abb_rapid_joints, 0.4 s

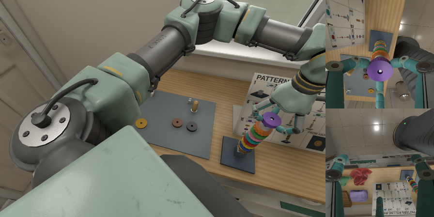R joints -13 128 21 106 -85 102 84, 385 -401 464, 0 0 -100, 0 100 0, 142, tips 0 -82 147, 71 41 147, -71 41 147. L joints 96 17 -94 92 -118 106 -69, 503 30 282, 0 0 -100, -36 -93 -1, 49, tips 0 33 137, 28 -15 136, -28 -16 136. Torso joints 446. Base. Head 48 52. Camera 76 53 694, 40 45 -79, 74 -67 0
T_ROB_R: MoveAbsJ [-12.6,127.8,21.1,106.2,-84.9,101.6,84.3], vmax, fine, tool0;
T_ROB_R: g_MoveTo 142.1;
T_ROB_R: Set_thumb [0.0,-81.8,146.7];
T_ROB_R: Set_index [70.7,40.8,146.7];
T_ROB_R: Set_middle [-70.7,40.8,146.7];
T_ROB_L: MoveAbsJ [96.4,16.5,-94.1,92.0,-118.0,106.1,-69.4], vmax, fine, tool0;
T_ROB_L: g_MoveTo 48.6;
T_ROB_L: Set_thumb [0.0,33.1,136.7];
T_ROB_L: Set_index [27.9,-15.4,135.7];
T_ROB_L: Set_middle [-27.8,-15.6,135.6];
Set_torso [446.3];
Set_base [0.0,0.0,0.0];
Set_head [48.1,52.5];

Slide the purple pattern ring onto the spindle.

T_ROB_L: MoveAbsJ [94.1,16.5,-95.0,92.2,-119.4,104.0,-68.2], vmax, fine, tool0;
T_ROB_L: g_MoveTo 33.6;
T_ROB_L: Set_thumb [0.0,32.1,136.7];
T_ROB_L: Set_index [26.9,-14.4,135.7];
T_ROB_L: Set_middle [-26.8,-14.6,135.6];
Set_base [0.0,-0.1,0.0];
